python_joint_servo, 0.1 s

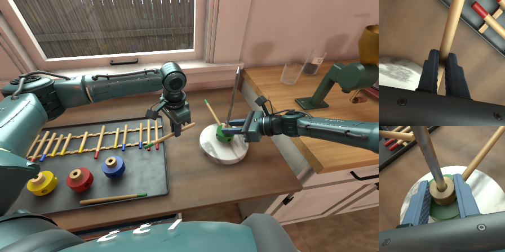R joints 86 13 -127 60 16 35 -111, 569 59 103, 10 88 -47, 99 -11 0, 30. L joints 72 46 -80 97 77 -89 16, 477 220 112, 0 1 -100, 57 82 1, 11. Torso joints 424. Base. Head 21 45. Camera 105 29 554, 66 25 -71, 36 -93 0
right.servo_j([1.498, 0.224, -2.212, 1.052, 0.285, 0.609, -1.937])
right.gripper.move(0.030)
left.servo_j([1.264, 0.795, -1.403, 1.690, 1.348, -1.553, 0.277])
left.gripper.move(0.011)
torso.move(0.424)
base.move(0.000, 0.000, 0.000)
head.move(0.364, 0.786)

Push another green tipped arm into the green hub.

right.servo_j([1.497, 0.224, -2.210, 1.053, 0.285, 0.608, -1.938])
right.gripper.move(0.020)
left.servo_j([1.265, 0.734, -1.419, 1.686, 1.335, -1.551, 0.116])
left.gripper.move(0.000)
head.move(0.361, 0.785)
